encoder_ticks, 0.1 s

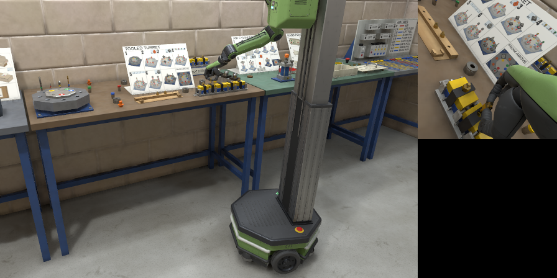R joints -28 43 103 -50 68, 340 -435 938, 5 -3 -100, 78 -62 6, 3, tips 18 34 107, 18 58 108, 6 45 63, -10 43 56. Torso joints 928. Base. Camera 685 1595 1472, -15 -90 -41, -99 15 3
1726,2536,3225,1484,2825,3,18,34,107,18,58,108,6,45,63,-10,43,56,928,0,0,2048

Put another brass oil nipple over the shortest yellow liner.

1728,2529,3221,1481,2819,0,19,51,96,21,42,98,6,45,63,-10,43,56,928,0,0,2048
